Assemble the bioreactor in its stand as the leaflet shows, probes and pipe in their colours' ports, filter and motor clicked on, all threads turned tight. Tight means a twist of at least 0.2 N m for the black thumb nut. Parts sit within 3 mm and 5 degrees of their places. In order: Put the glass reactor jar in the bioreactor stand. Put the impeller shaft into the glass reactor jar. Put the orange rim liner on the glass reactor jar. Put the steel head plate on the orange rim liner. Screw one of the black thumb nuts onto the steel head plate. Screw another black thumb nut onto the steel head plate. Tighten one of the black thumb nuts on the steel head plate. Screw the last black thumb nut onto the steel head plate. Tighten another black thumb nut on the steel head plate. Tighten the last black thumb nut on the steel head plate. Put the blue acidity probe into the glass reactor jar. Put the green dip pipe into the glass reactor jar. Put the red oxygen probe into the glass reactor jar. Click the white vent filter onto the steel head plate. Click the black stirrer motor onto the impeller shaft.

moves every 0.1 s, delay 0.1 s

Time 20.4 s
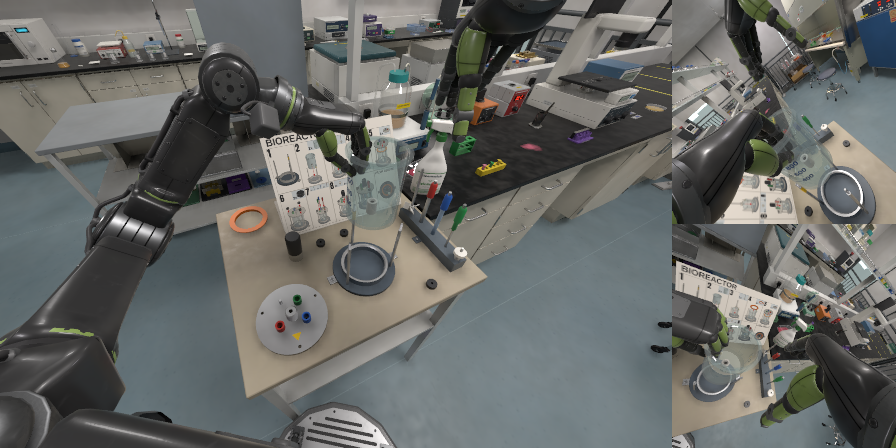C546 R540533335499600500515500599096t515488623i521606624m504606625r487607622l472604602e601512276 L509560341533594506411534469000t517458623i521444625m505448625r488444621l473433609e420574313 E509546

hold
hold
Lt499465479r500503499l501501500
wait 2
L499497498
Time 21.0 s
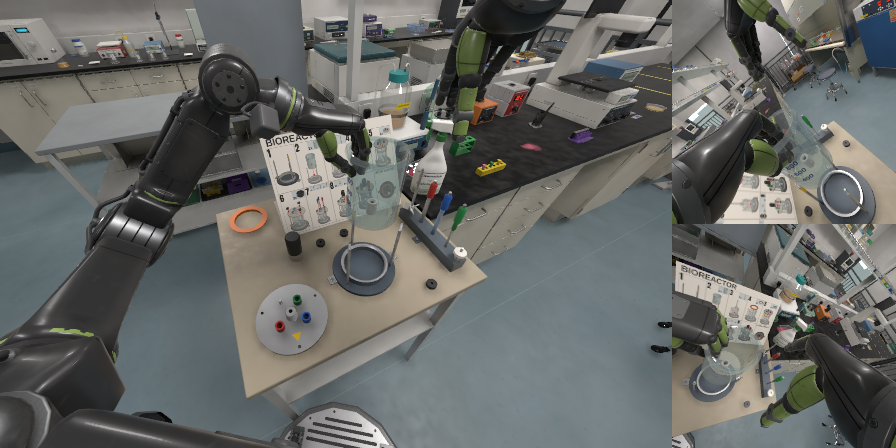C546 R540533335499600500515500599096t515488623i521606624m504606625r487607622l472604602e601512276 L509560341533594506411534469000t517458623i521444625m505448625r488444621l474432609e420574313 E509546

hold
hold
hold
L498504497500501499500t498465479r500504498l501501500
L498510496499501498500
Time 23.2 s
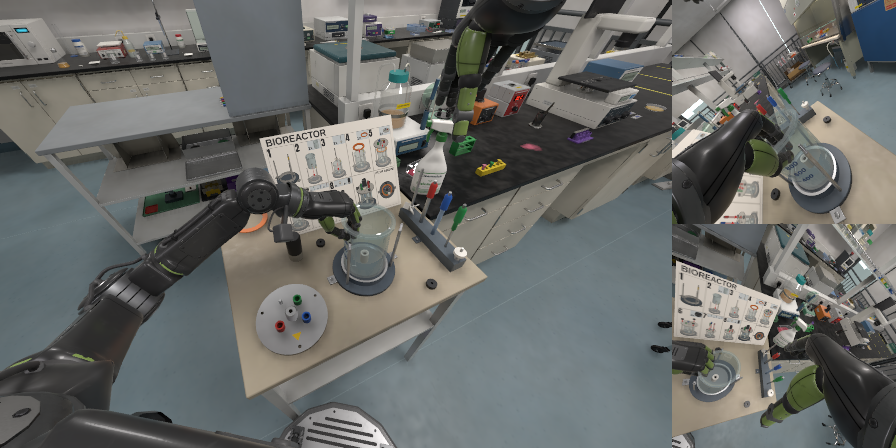C546 R540533335499600500515500599096t515488623i521606624m504606625r487607622l472604602e601512277 L508602340535594504411535469000t516459623i521444625m506448625r488444621l474433609e411598297 E509546

L500507503
L500507501500500498500
L500508500
L500508500
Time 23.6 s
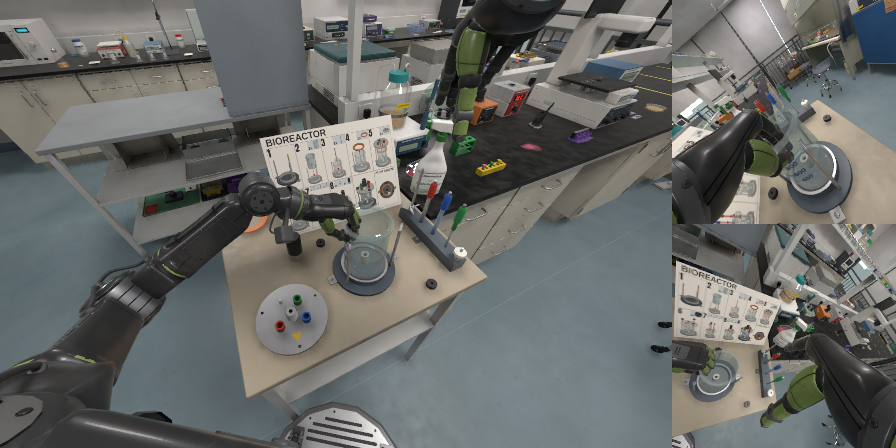C546 R540533335499600500515500599096t515488623i521606624m504606625r487607622l472604602e601512277 L508606341536593503412535469000t516459623i521444625m506448625r488444621l474433609e411600295 E509546

L499508499
L499509499
Lt497466480l501502500
hold
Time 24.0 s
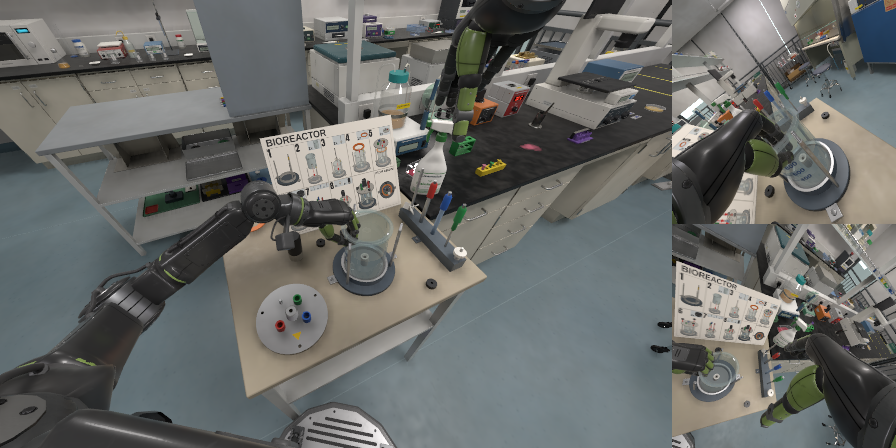C546 R540533335499600500515500599096t515488623i521606624m504606625r487607622l472604602e601512277 L508610341537593503412536469000t516459623i521445625m506448625r488444621l474433609e411601294 E509546

L500499500
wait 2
L500501500499500500500t498482492i499514494m499505497r500502499l500501500
Lt501500500i500501500m500501500r500501500l500501500
Lt500502500i500498500m500498500r500498500l500498500
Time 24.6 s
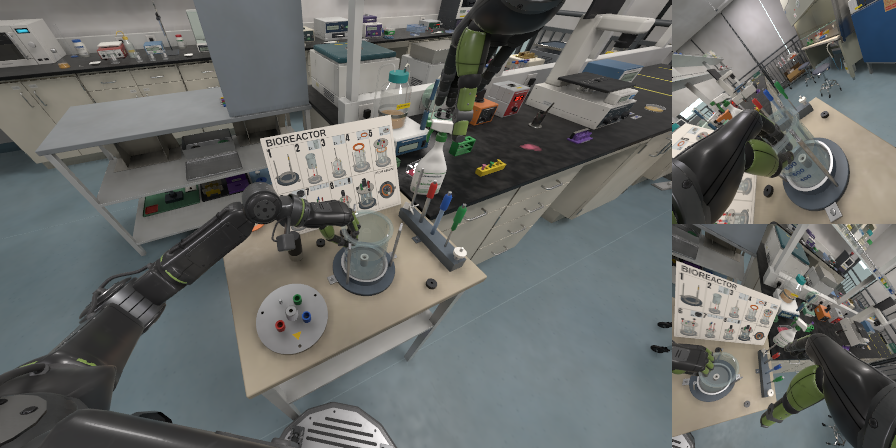C546 R540533335499600500515500599096t515488623i521606624m504606625r487607622l472604602e601512277 L508610341537593503412536469000t516460624i521444625m505447625r488444621l475432609e411601295 E509546

Lt500503500i500496500m501496500r500496500l500495500
Lt499510500i500489500m501490500r500491500l500493500
Lt498517500i500486500m500484500r500486500l499485500
Lt498517500i500490500m499487501r500490500
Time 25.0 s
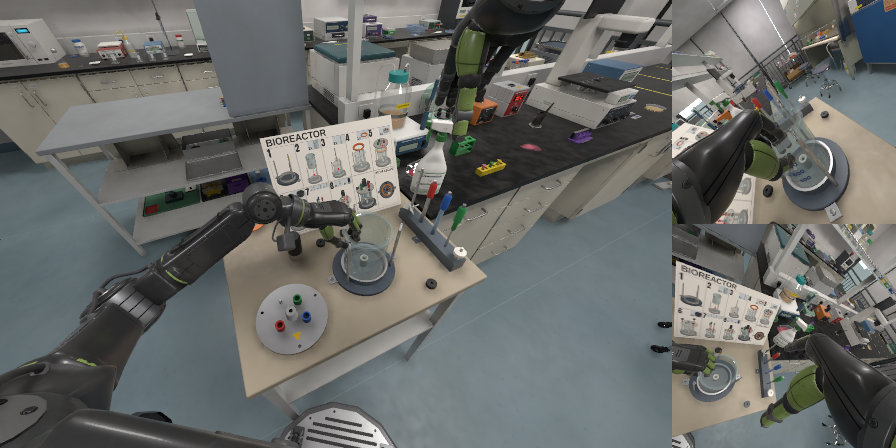C546 R540534335499600500515500599096t515488623i521606624m504606625r487607622l472604602e601512277 L508610341537593503412536469020t516470624i521434626m507437625r488435621l475423610e411601294 E509546

Lt499508501m498493501l498491499
Lt500501500m498498500l499501499
Lt501497500l499506500
Ll500510500
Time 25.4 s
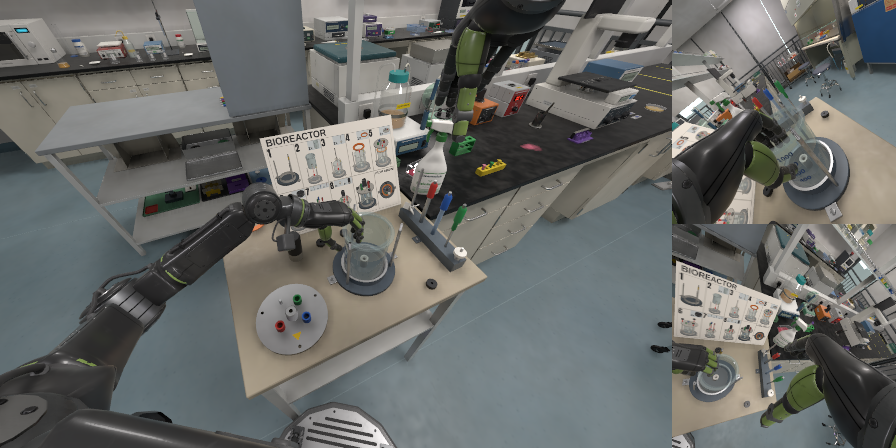C546 R540534335499600500515500599096t515488623i521606624m504606625r487607622l472604602e601512277 L508610341537593502412536469033t515478624i521430625m504430625r488429621l473418609e411601294 E509546

Lt500499500l500509500
Ll500508500
Ll499506500
Ll499505500
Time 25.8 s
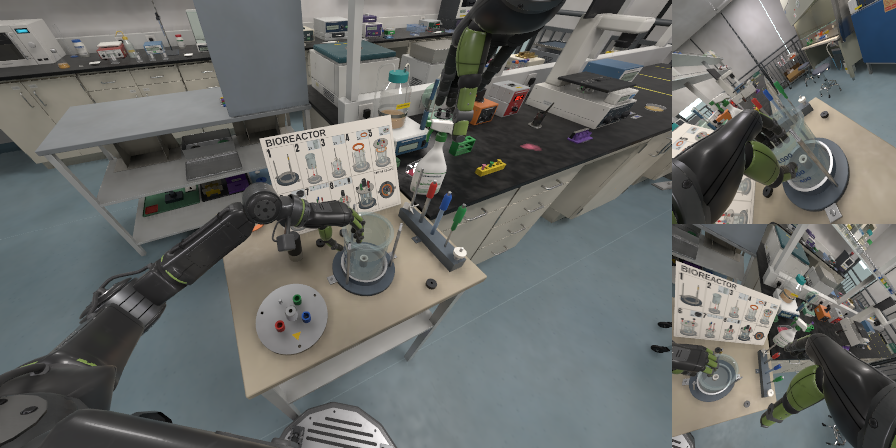C546 R540533335499600500515500599096t515488623i521606624m504606625r487607622l472604602e601512277 L508610341537593502412536469032t515477624i521430625m504430625r488429621l473426609e411601294 E509546

L499492499l499505500
L499481499
L496471500500498500500
L492468499500496501500l499500500
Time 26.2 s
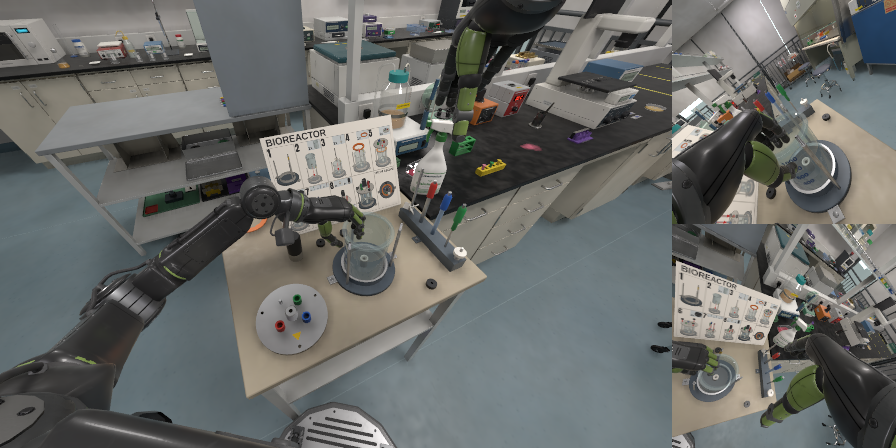C546 R540534335499600500515500599096t515488623i521606624m504606625r487607622l472604602e601512277 L507603341537593503412536468032t515477624i521429625m504430625r488429621l473430609e411598296 E509546

L482468499500493502500l500497500
L470469499500489504500
L462470499499486505500
L459469499499485505500
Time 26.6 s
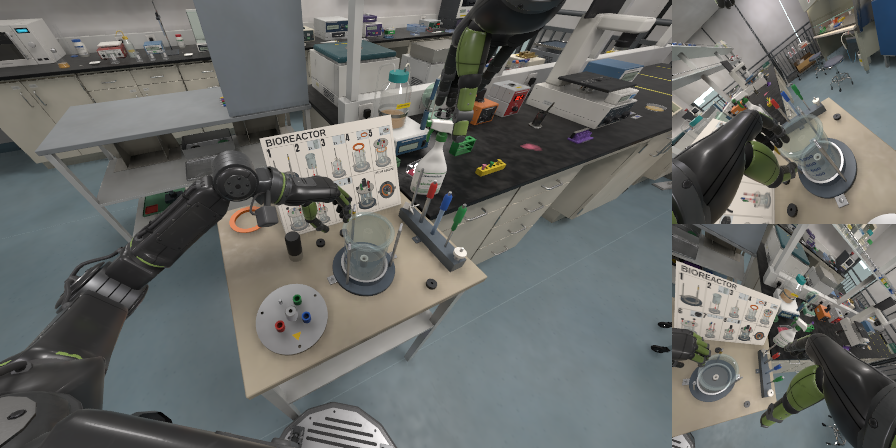C546 R540534335499600500515500599096t515488623i521606624m504606625r487607622l472604602e601512277 L496591341531595508416531455032t515477624i521429625m504430625r488429621l473428609e403590297 E509546

L458469500498485505500
L458469500498485505500
L458469500497485505500
L458469500497484505500
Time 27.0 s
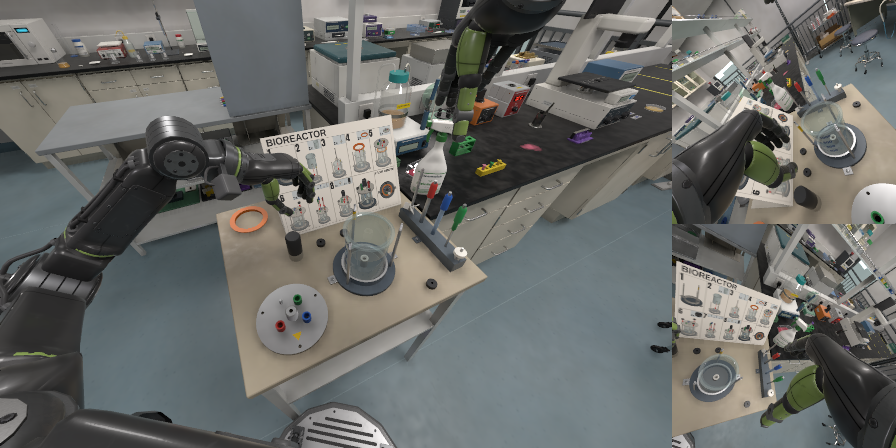C546 R540533335499600500515500599096t515488623i521606624m504606625r487607622l472604602e601512277 L477578342522597511427524436032t515477624i521429625m504430625r488429621l473428609e393580293 E509546

L458469500497484505500
L458469500497485505500
L459469500497485505500
L459469501497485505500
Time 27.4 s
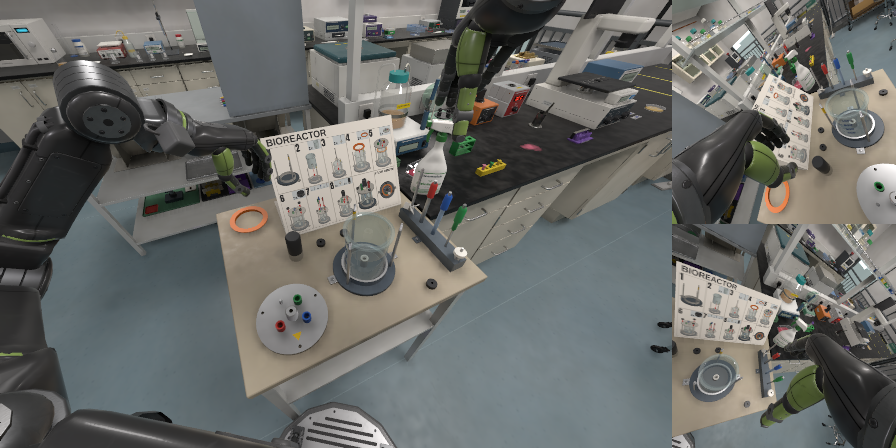C546 R540533335499600500515500599096t515488623i521606624m504606625r487607622l472604602e601512277 L458565342513599510443516419032t515477624i521429625m504430625r488429621l473428609e387569290 E509546

L459469501496484504500
L458469500496484504500
L459469500496485504500
L459469500495485504500e495475497
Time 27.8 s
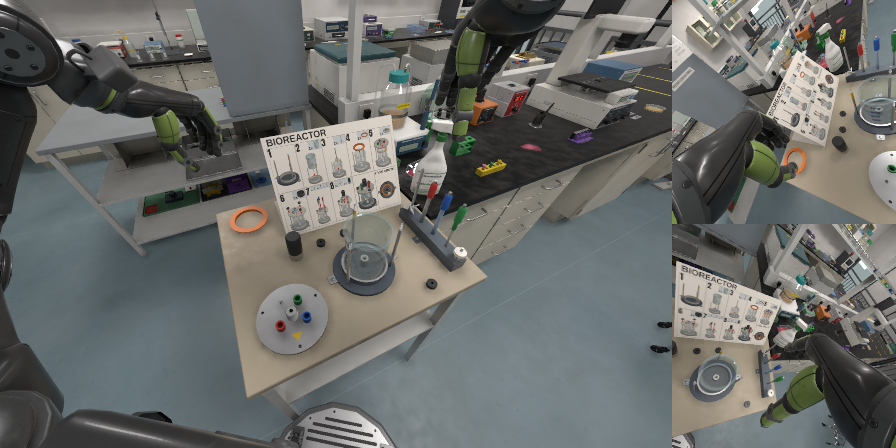C546 R540533335500600500515500599096t515488623i521606624m504606625r487607622l472604602e601512277 L439552343505600507463508408032t515477624i521429625m504430625r488429621l473428609e384560289 E509546

Re499501501 L462471500495486504500e493471492
L467474500497488503500e495474492
L474480500498490502500e497481494
L482486500498493502500e497485494
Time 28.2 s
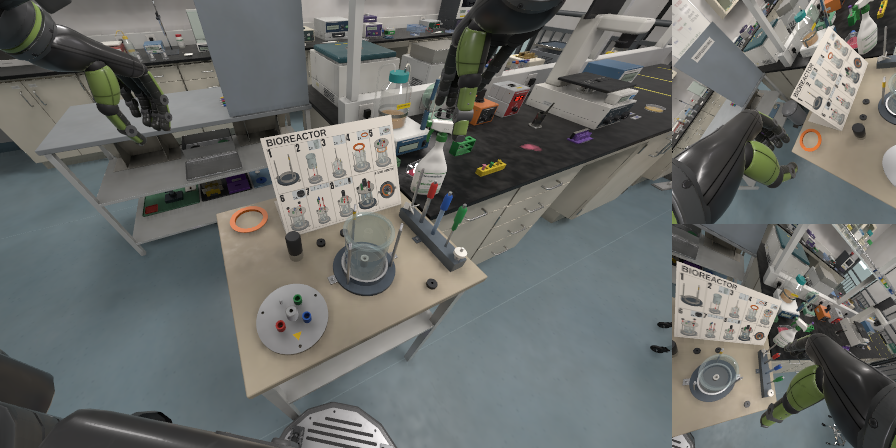C546 R540533335500600500515500599096t515488623i521606624m504606625r487607622l472604602e601512277 L424541343501600501480502402032t515477624i521429625m504430625r488429621l473428609e382550286 E509546

L489491499499496502500
L496495499500498501500
hold
hold
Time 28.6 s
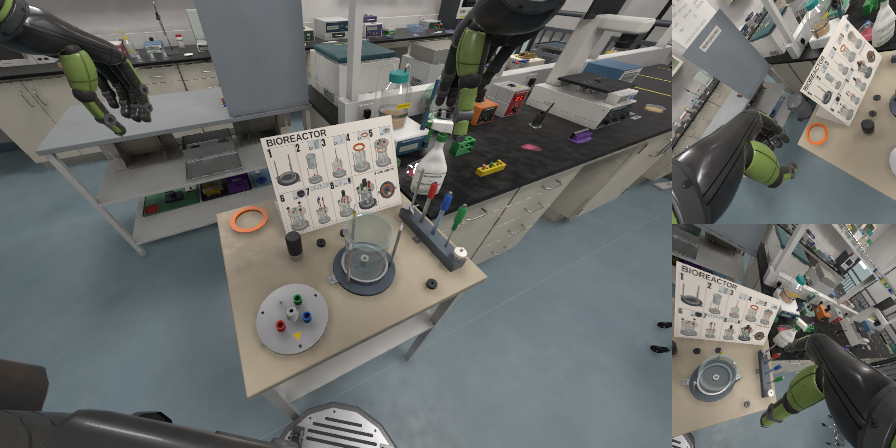C546 R540534335500600500515500599096t515488623i521606624m504606625r487607622l472604602e601512277 L421539343500600500484500401032t515477624i521429625m504430625r488429621l473428609e381547285 E509546

hold
hold
hold
L503498499
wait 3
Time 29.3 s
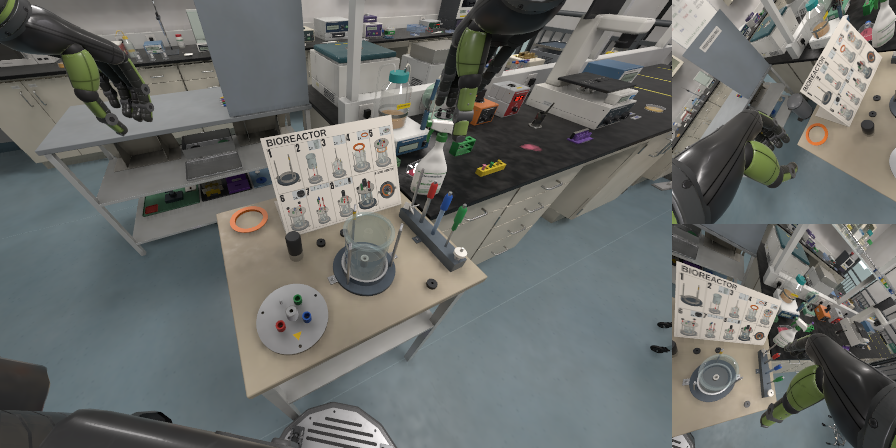C546 R540534335500600500515500599096t515488623i521606624m504606625r487607622l472604602e601512277 L422539343500600500484500401032t515477624i521429625m504430625r488429621l473428609e382547285 E509546

B498502498
B491507493
B482514486
B473521478
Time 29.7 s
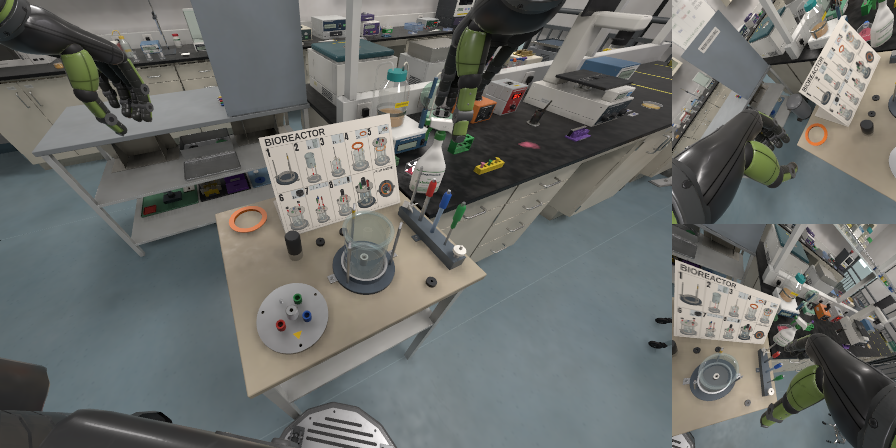C547 R540534335499600499515501599096t515488623i521606624m504606625r487607622l472604602e600512275 L421539343499600500484500401032t515477624i521429625m504430625r488429621l473428609e380547283 E509546

B465528472
B458534467
B453538463
B451541460
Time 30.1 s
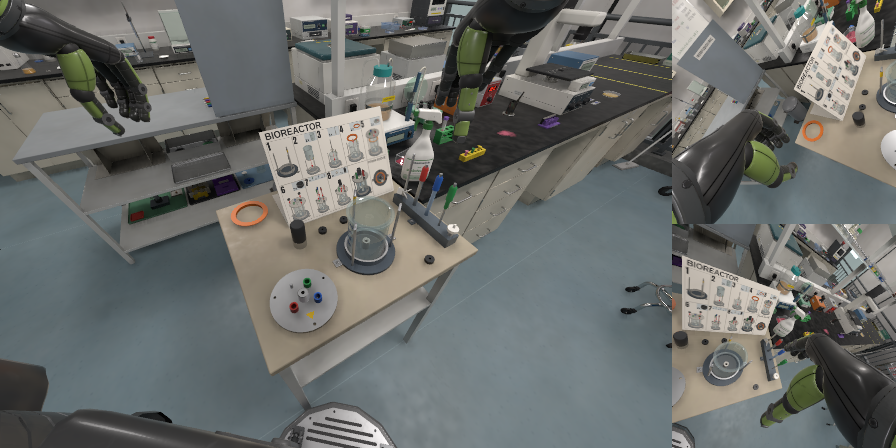C546 R540533335499600500515500599096t515488623i521606624m504606625r487607622l472604602e601512277 L421539343500600500484500401032t515477624i521429625m504430625r488429621l473428609e381547285 E509546

B450542459
B451541460
B453538462
B458534465
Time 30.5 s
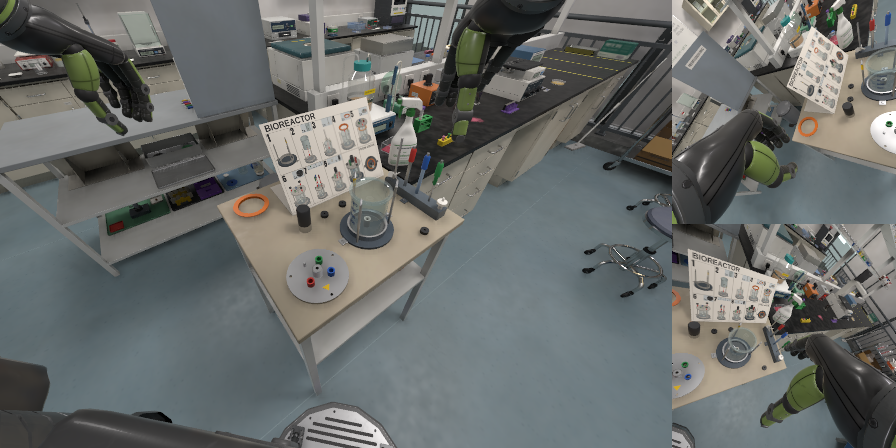C546 R540533336500600500515500599096t515488623i521606624m504606625r487607622l472604602e601513278 L422539344500600500484500401032t515477624i521429625m504430625r488429621l473428609e382547286 E509546

B464529470
B471523477
B479516484
B489509491
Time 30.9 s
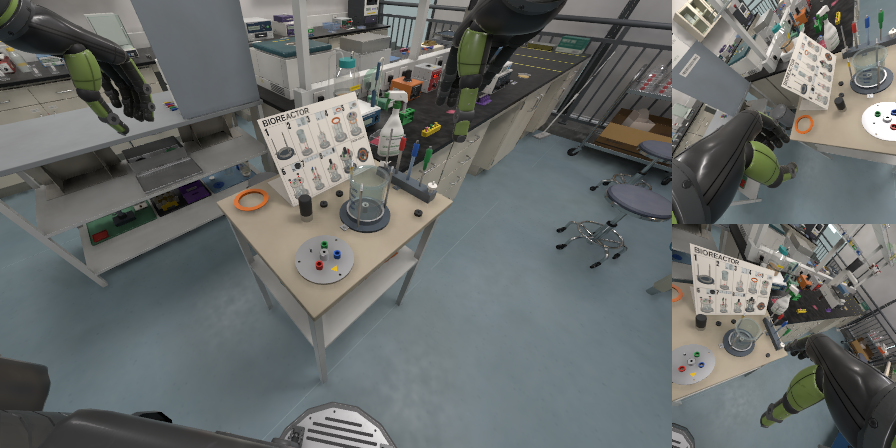C546 R541533336500600500515500599096t515488623i521606624m504606625r487607622l472604602e603513278 L422539344500600500484500401032t515477624i521429625m504430625r488429621l473428609e383547287 E509546

B497505497
B502507498
B504515494
B505524490
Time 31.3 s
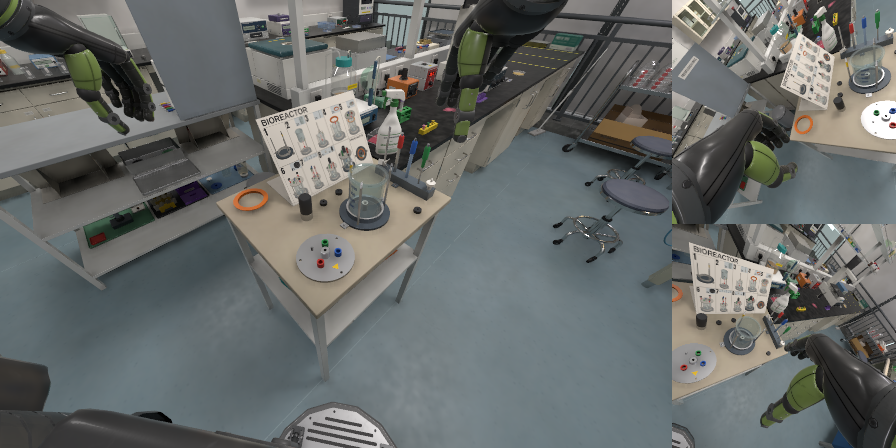C546 R540534336499600500515500599096t515488623i521606624m504606625r487607622l472604602e599513277 L422539344499600500484500401032t515477624i521429625m504430625r488429621l473428609e380547286 E509546

B506532488
B507539486
B508545483
B509550481
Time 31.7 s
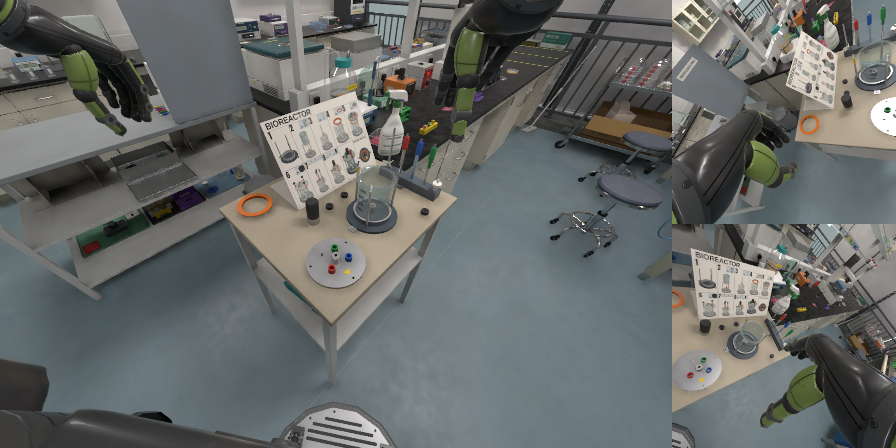C546 R540533335500600500515500599096t515488623i521606624m504606625r487607622l472604602e601512278 L421539343500600500484500401032t515477624i521429625m504430625r488429621l473428609e381547285 E509546

B510554479
B511557478
B511558478
L500499498 B511558478
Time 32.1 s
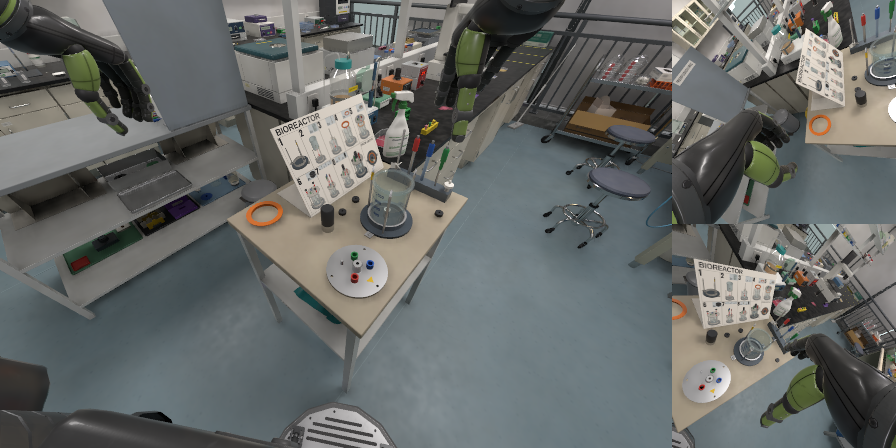C546 R540534336499600500515500599096t515488623i521606624m504606625r487607622l472604602e601513277 L422539344500600500484500401032t515477624i521429625m504430625r488429621l473428609e381547285 E509546

B511557478
B511555478
B510552480
B509548482
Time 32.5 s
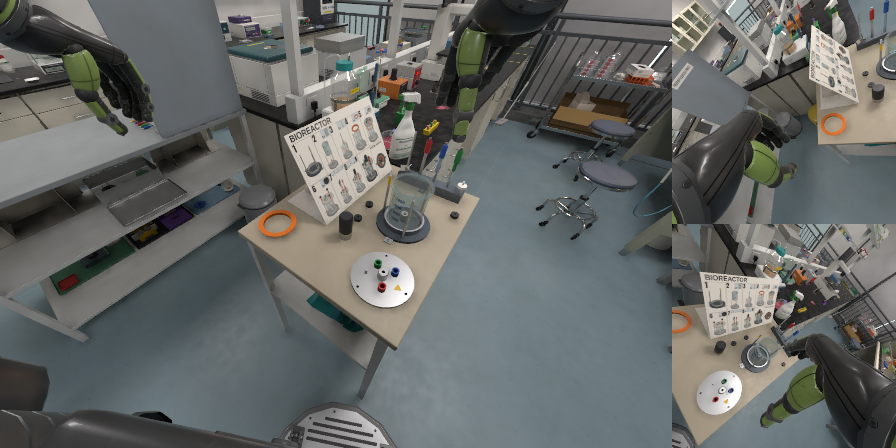C546 R540533335500600500515500599096t515488623i521606624m504606625r487607622l472604602e602513277 L422539343500600500484500401032t515477624i521429625m504430625r488429621l473428609e382547285 E509546

B508542484
B507535486
B505528489
B503520493
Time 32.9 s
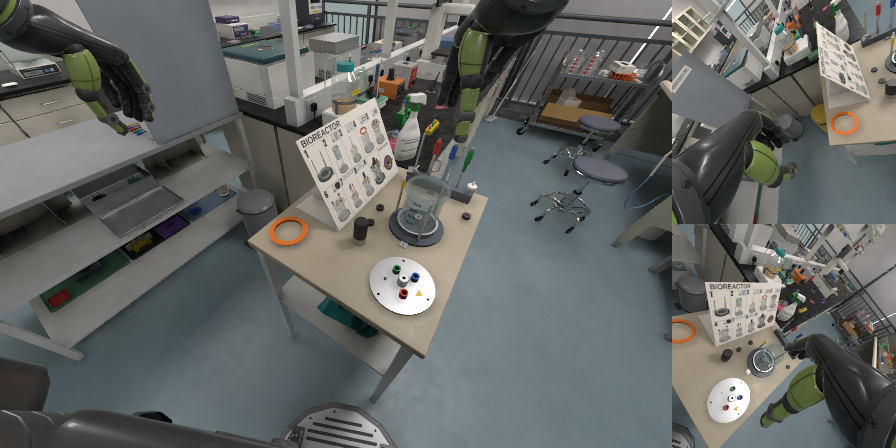C546 R541534335500600500515500599096t515488623i521606624m504606625r487607622l472604602e603513276 L423540343500600500484500401032t515477624i521429625m504430625r488429621l473428609e383547285 E509546

B502512496
B502505498
B506505496
B514511492
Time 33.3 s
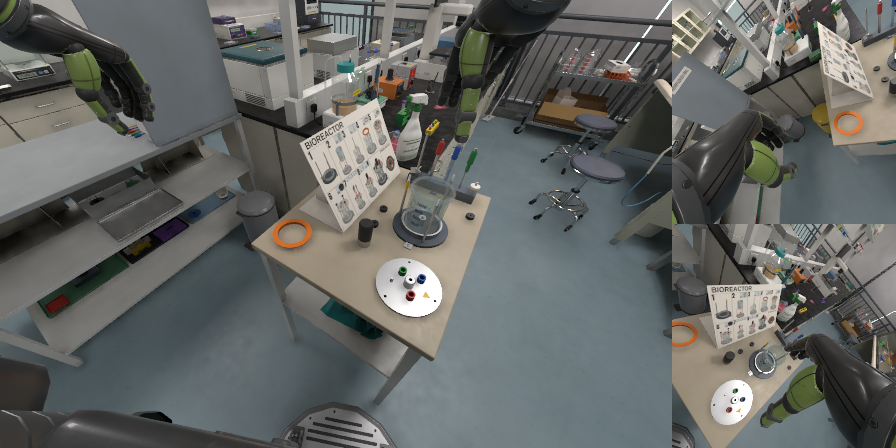C546 R541533335499600500515500599096t515488623i521606624m504606625r487607622l472604602e602513277 L422539343500600500484500401032t515477624i521429625m504430625r488429621l473428609e382547286 E509546

B523519487
B531525483
B539531479
B545535476
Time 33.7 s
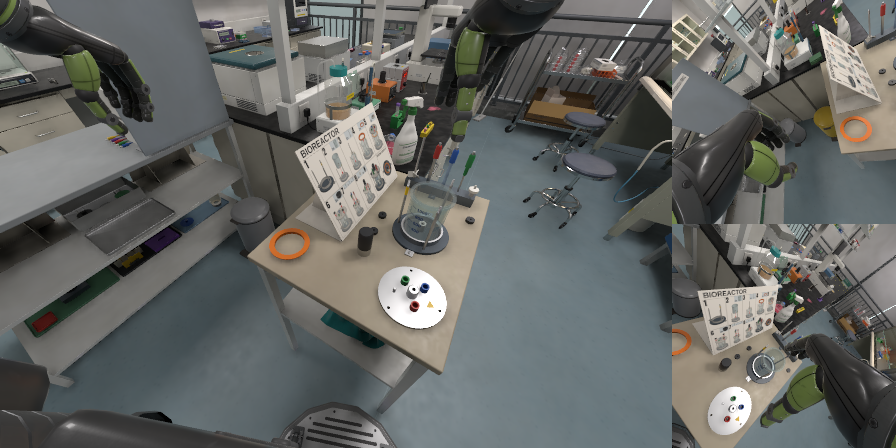C546 R540533336499600500515500599096t515488623i521606624m504606625r487607622l472604602e600513278 L422539344500600500484500401032t515477624i521429625m504430625r488429621l473428609e381547286 E509546

B549538473
B551540471
B553541471
B552540472
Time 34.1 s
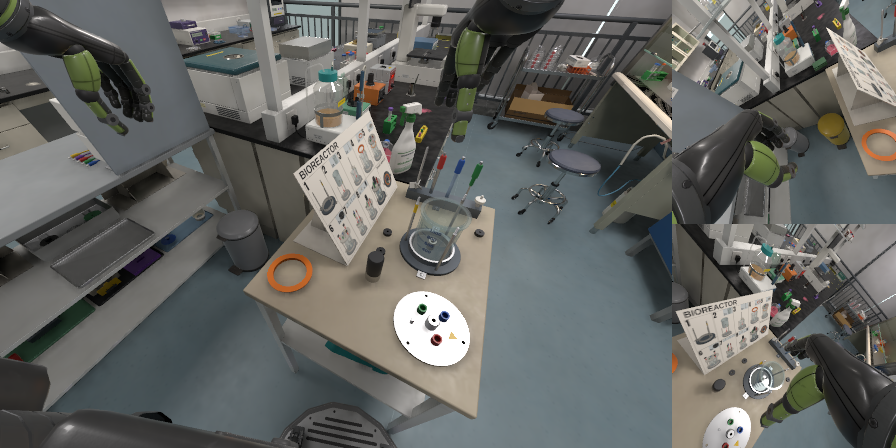C546 R540534336500600500515500599096t515488623i521606624m504606625r487607622l472604602e601513277 L422539344500600500484500401032t515477624i521429625m504430625r488429621l473428609e382547285 E509546

B549538473
B545535475
B540532478
B533526482
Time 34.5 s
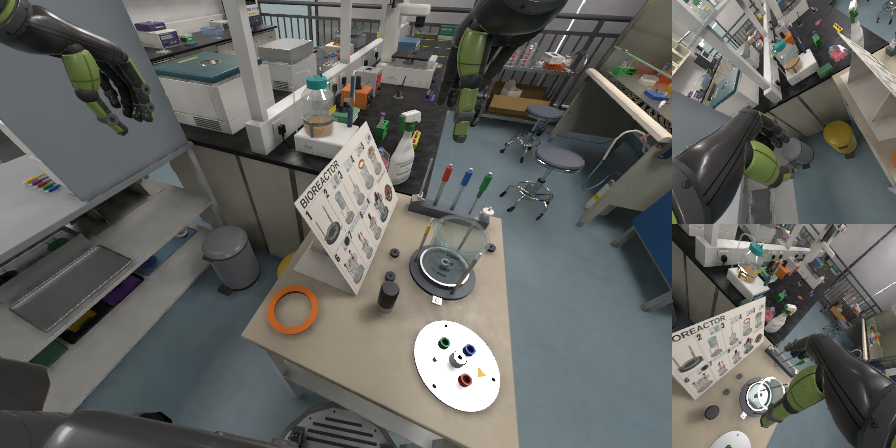C547 R540534335500600500515500599096t515488623i521606624m504606625r487607622l472604602e602512276 L422540343500600500484500401032t515477624i521429625m504430625r488429621l473428609e382547284 E509546

B525520486
B517513491
B508506495
hold
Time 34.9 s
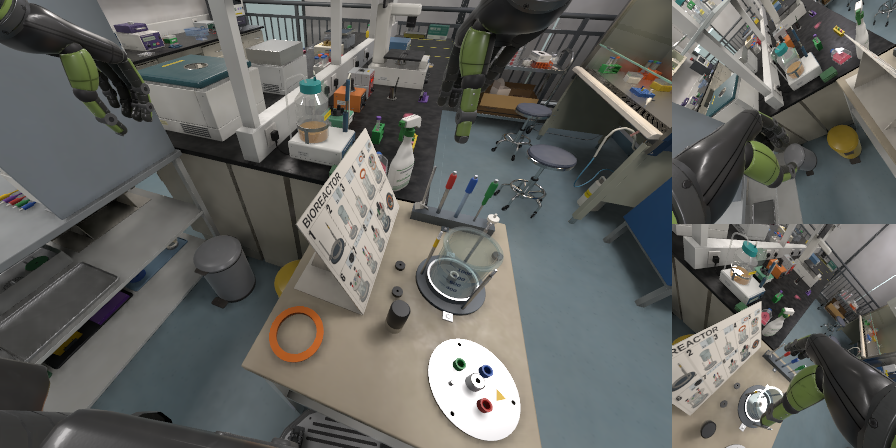C547 R541534334500600500515500599096t515488623i521606624m504606625r487607622l472604602e603512275 L422540342500600500484500401032t515477624i521429625m504430625r488429621l473428609e382547283 E509546

hold
hold
hold
hold
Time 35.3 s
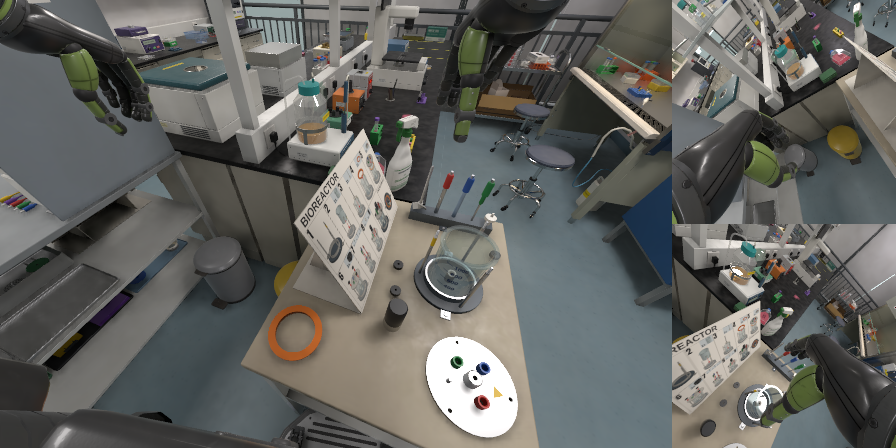C546 R540533335499600500515500599096t515488623i521606624m504606625r487607622l472604602e601512278 L422539343500600500484500401032t515477624i521429625m504430625r488429621l473428609e381547286 E509546

hold
hold
hold
hold
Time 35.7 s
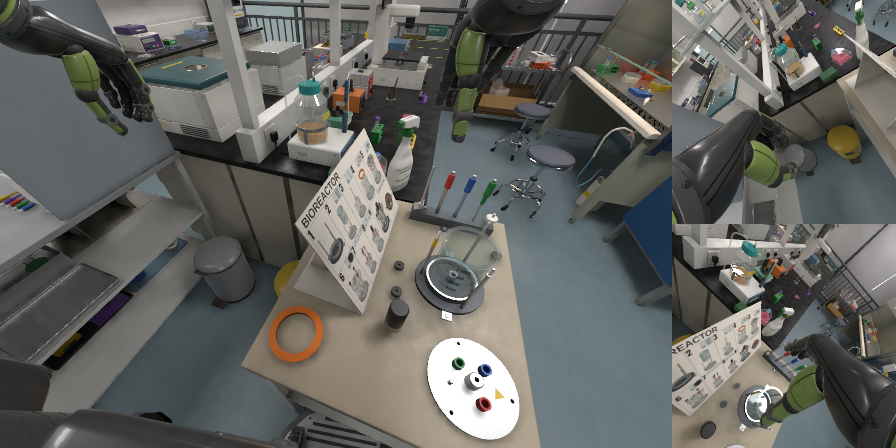C546 R540534335500600500515500599096t515488623i521606624m504606625r487607622l472604602e601512277 L422539343500600500484500401032t515477624i521429625m504430625r488429621l473428609e382547285 E509546

E499500
E486500
E459500
E431500
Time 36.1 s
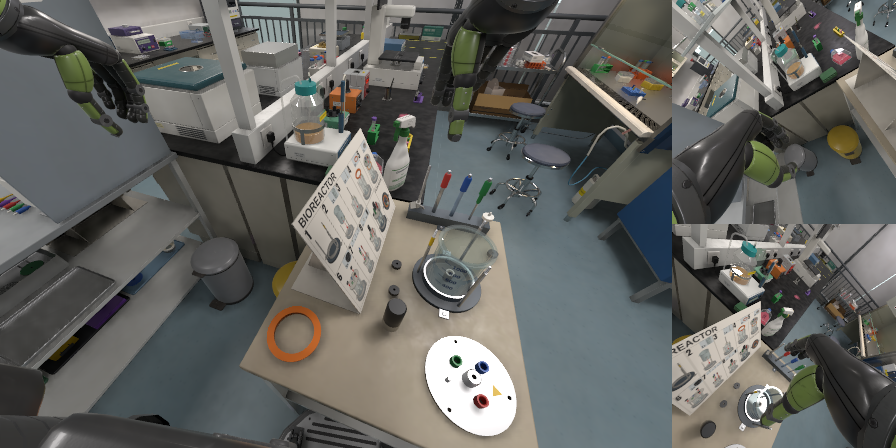C546 R534533337500600500509500600096t515488623i521606624m504606625r487607622l472604602e598512282 L416539339500600500490500401032t515477624i521429625m504430625r488429621l473428609e379547278 E506546

E415500
E421500
E447500
hold
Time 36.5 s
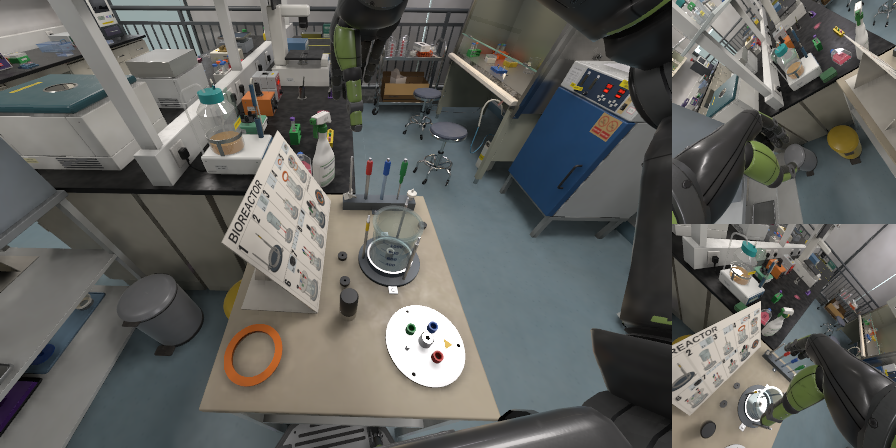C546 R498534342500600500477500597096t515488623i521606624m504606625r487607622l472604602e576512311 L385539305500600500522500402032t515477624i521429625m504430625r488429621l473428609e369547236 E487546

hold
hold
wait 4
Rr500499500
Ri501500500m501500500r500480501l501492504
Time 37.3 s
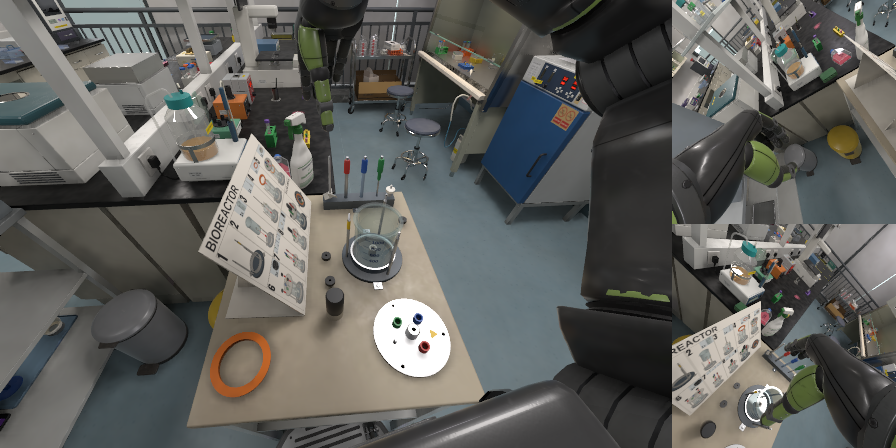C546 R494534342500600500473500596096t515488623i521606624m504606625r487606622l472604602e573512313 L383539301500600500526500403032t515477624i521429625m504430625r488429621l473428609e369547232 E485546

Ri502500500m502500500r501448487l503463506
Ri502500500r502438457l507439486
Rr502459447l506447460
Rr502487462l504474456
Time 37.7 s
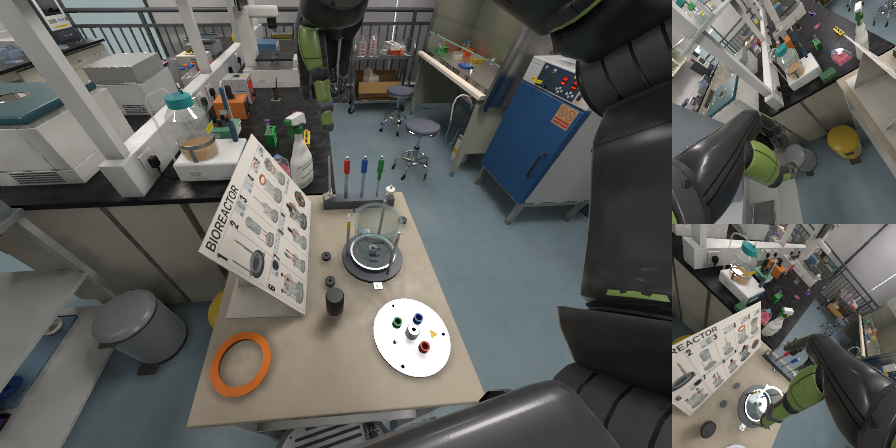C546 R494534342500600500473500596096t515488623i523605624m506606625r489541583l478542589e573512313 L383539301500600500526500403032t515477624i521429625m504430625r488429621l473428609e369547232 E485546

Rr501499488l500497474
Rr500500498l500500492
R501501501t500505501i500493501m500494500r500500497l500501495
R502508510t500512501i500485501m500488500
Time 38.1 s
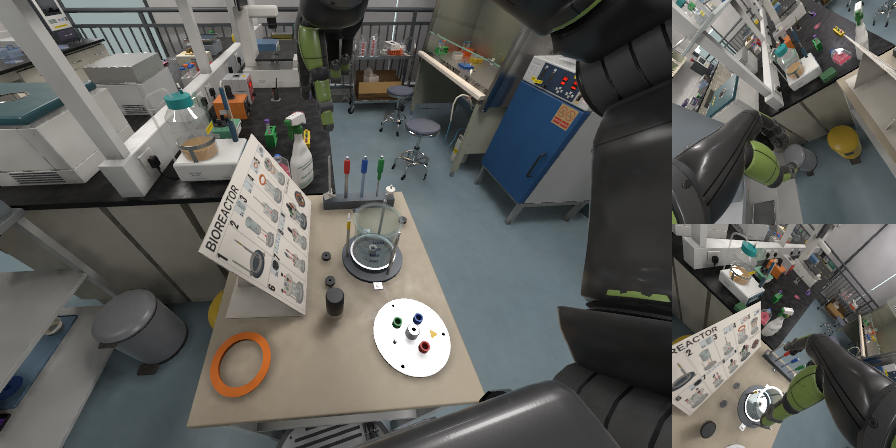C546 R494534342500600500473500596096t515489623i523603625m506605625r490540569l478539562e573513314 L383539301500600500526500403032t515477624i521429625m504430625r488429621l473428609e369547232 E485546

R502517521t500513501i501486501m500488500
R502525531t500513500i501489500m500488500
R502530537t500512500i500489500m500488500l501500500
R503532539t500513500i500489500m500488500
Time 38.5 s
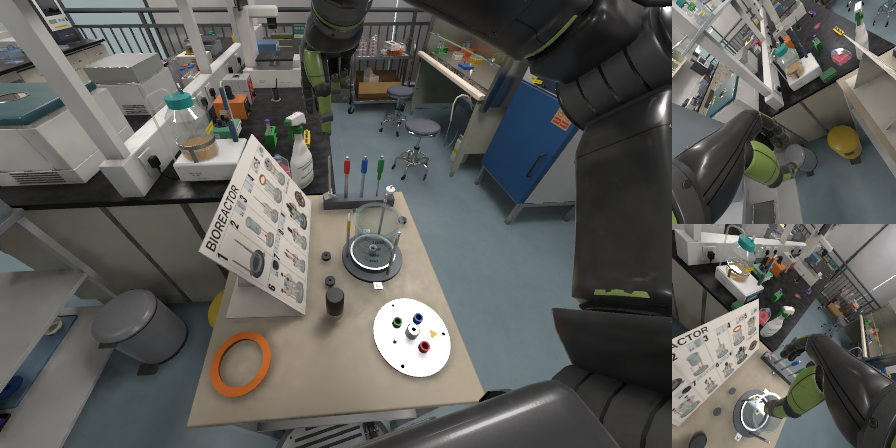C546 R494544355500600499473500596066t515506624i524586626m506588625r490540566l478539560e574520317 L383539301500600500526500403032t515477624i521429625m504430625r488429621l473428609e369547232 E485546

R503532539t500513500i500489500m501488500
R503531539t500511500i500488500m501488500e496517508
R502531539t500510500i500487500m500488500e493516508
R502531539t500509500i500494500m500489500e491519509
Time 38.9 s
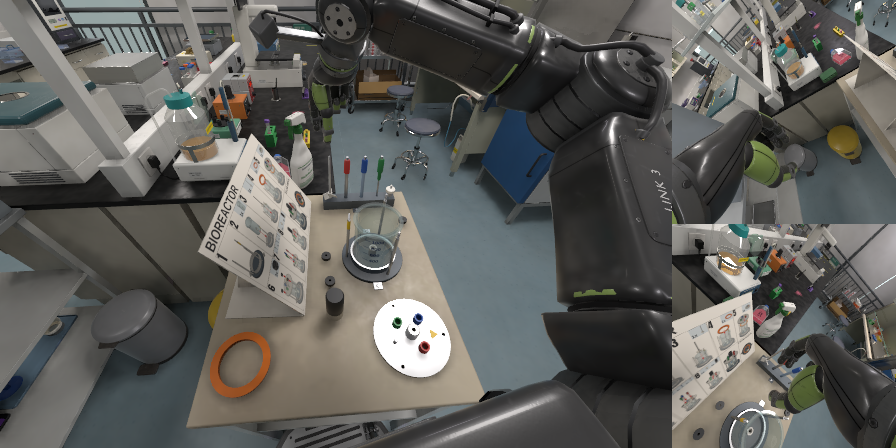C546 R495558372500600500474501596036t515520624i524570626m507573625r490540566l479539560e572527321 L383539301500600500526500403032t515477624i521429625m504430625r488429621l473428609e369547231 E485546

R502532539t500508500i500495500m500495500e489519509
R502533539500501501500t500503500m500496500
R502532539t500499500m500499500
R502532539t500506499i499496499m500495499r500500499l500500499
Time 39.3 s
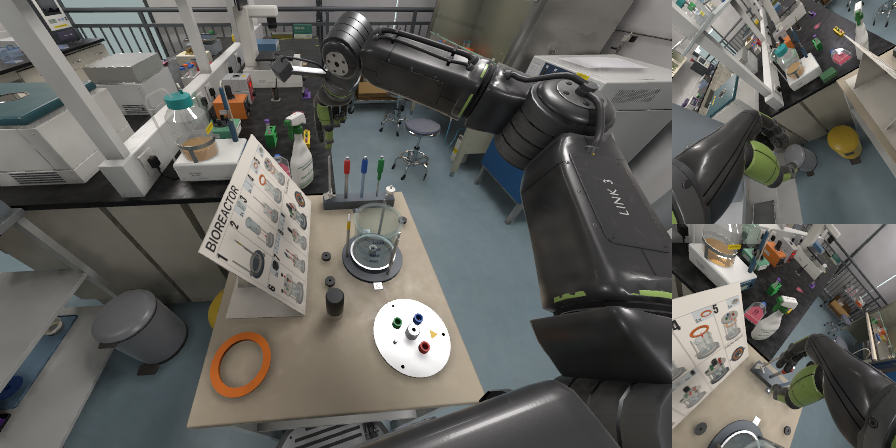C546 R495573390500600499474501597025t515526624i524566626m506566625r490540566l479539560e566536324 L383539301500600500526500403032t515477624i521429625m504430625r488429621l473428609e369547231 E485546

R501531539t500501500i500499500m500499500
R501530538t500506499i500497499m500497499
R501528535t500499500i500502500m500501500
R501522527r500500501l500500501
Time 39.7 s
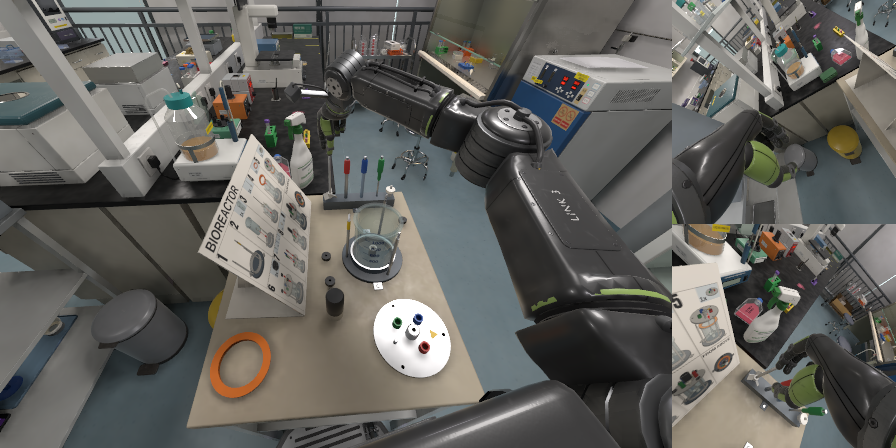C546 R496587406500600499474501597018t515530624i524563625m506564625r490540565l479539559e555545327 L383539301500600500526500403032t515477624i521429625m504430625r488429621l473428609e369547231 E485546

R501514518
R501506508
hold
R501498499
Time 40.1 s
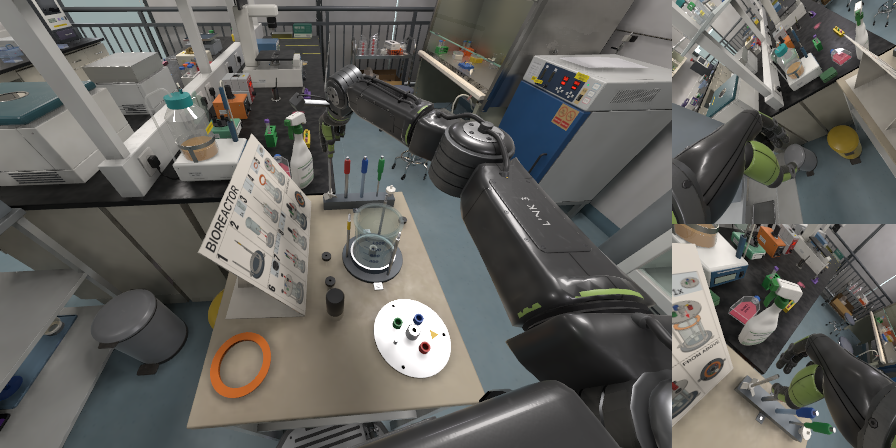C546 R496591411500600500474500597022t515528624i523566625m507565625r490540566l479539560e550547327 L383539301500600500526500403032t515477624i521429625m504430625r488429621l473428609e370547231 E485546

hold
hold
hold
hold
hold
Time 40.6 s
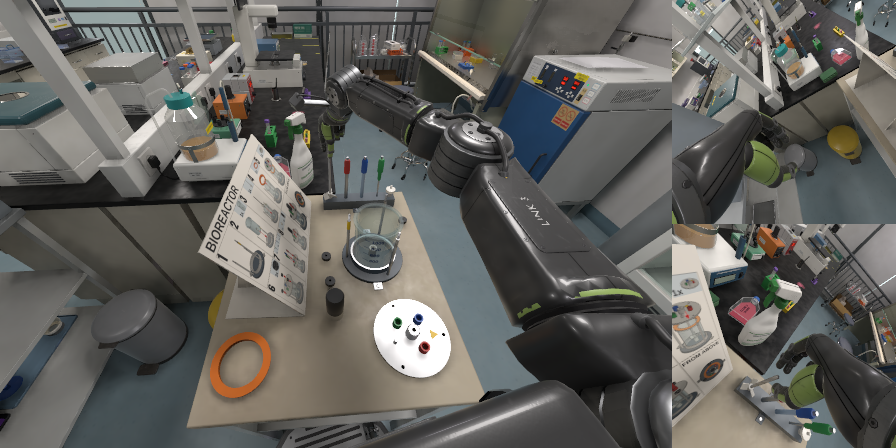C546 R496591411500600500474500597022t515528624i523566625m507565625r490540566l479539560e550547327 L383539301500600500526500403032t515477624i521429625m504430625r488429621l473428609e369547231 E485546

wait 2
R503498497
hold
R503498498
hold
